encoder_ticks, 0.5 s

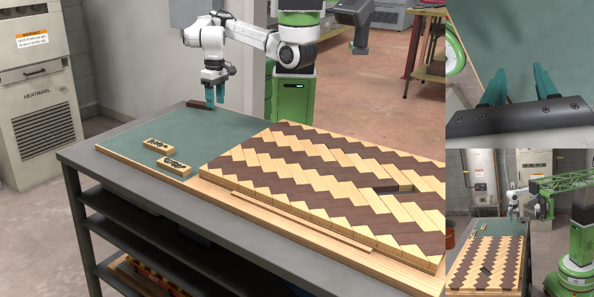R joints 129 98 -82 129 -79 91 -61, 457 -275 93, 1 0 -100, 88 -47 1, 46. Torso joints 326. Base. Camera 1833 -21 618, -88 -15 -45, -16 99 -2
3516,3160,1119,3520,1150,3086,1359,46,326,0,0,2048

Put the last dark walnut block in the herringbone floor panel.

3704,3110,1118,3436,1103,3129,987,46,326,0,0,2048
